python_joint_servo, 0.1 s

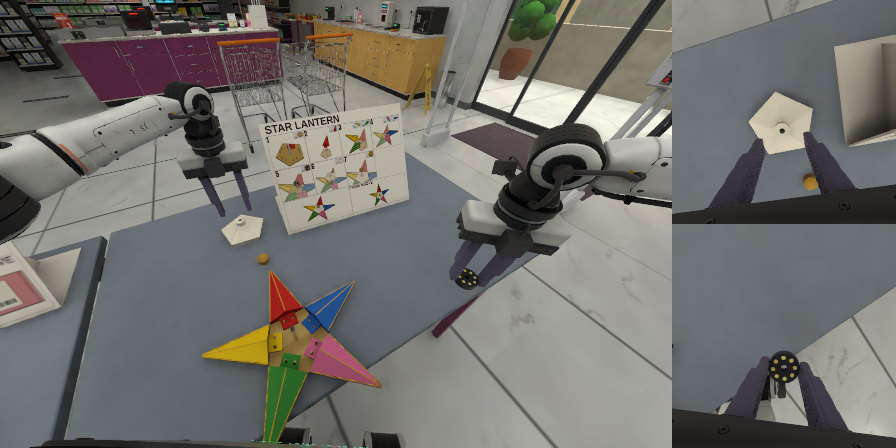R joints 109 57 -110 118 -83 82 -109, 400 -250 103, 0 0 -100, -22 -97 0, 42. L joints 88 36 -84 63 -93 94 -130, 585 291 97, -1 0 -100, 39 -92 0, 56. Torso joints 324. Base. Camera 151 4 494, 70 3 -72, 4 -100 0
right.servo_j([1.908, 0.998, -1.927, 2.054, -1.444, 1.427, -1.902])
right.gripper.move(0.042)
left.servo_j([1.531, 0.634, -1.469, 1.103, -1.626, 1.637, -2.276])
left.gripper.move(0.056)
torso.move(0.324)
base.move(0.000, 0.000, 0.000)

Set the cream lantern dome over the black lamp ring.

right.gripper.move(0.028)
left.servo_j([1.535, 0.626, -1.472, 1.079, -1.636, 1.632, -2.275])
